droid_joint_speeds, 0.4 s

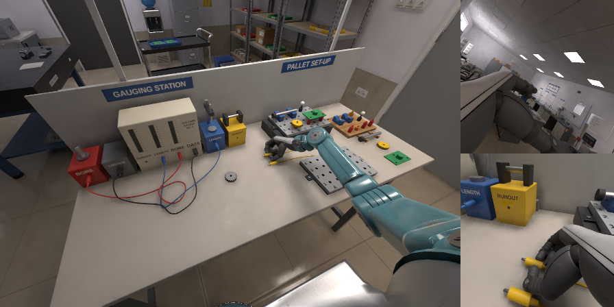R joints 29 37 -4 64 76 -57 -7, 563 -379 -1, 5 60 -80, 100 -10 -1, 3, tips 19 33 106, 18 60 108, 6 43 74. L joints 103 127 6 144 88 -94 120, 143 417 633, 99 12 -4, 10 -92 -37, 96, tips 15 12 123, 21 -106 124, 4 -106 125. Torso joints 335. Base. Head -22 45. Camera 134 -30 543, 66 -27 -71, -38 -93 0

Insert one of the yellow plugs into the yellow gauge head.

[0.00, 0.00, 0.00, 0.00, 0.00, 0.00, -0.01, 1.00, 0.001, 0.022, -0.012, 0.004, -0.018, -0.013, 0.001, 0.000, -0.006, 0.00, 0.00, 0.00, 0.00, 0.00, 0.00, 0.00, 0.00, 0.000, 0.000, 0.000, 0.000, 0.000, 0.000, 0.000, 0.000, 0.000, 0.000, 0.000, 0.000, 0.000, 0.00, 0.00]
